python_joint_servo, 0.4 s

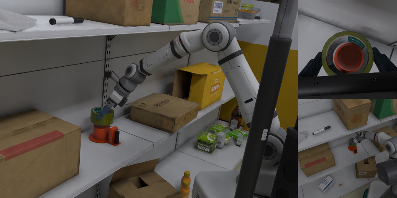R joints -47 31 97 34 24 128, 479 519 119, 18 52 -83, 95 -32 0, 97. Torso joints 289. Camera -785 656 610, 92 -24 -31, -22 -97 11
arm.servo_j([-0.816, 0.541, 1.697, 0.590, 0.425, 2.234])
arm.gripper.move(0.097)
torso.move(0.289)

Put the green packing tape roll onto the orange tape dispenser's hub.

arm.servo_j([-0.814, 0.546, 1.703, 0.604, 0.409, 2.216])
arm.gripper.move(0.091)
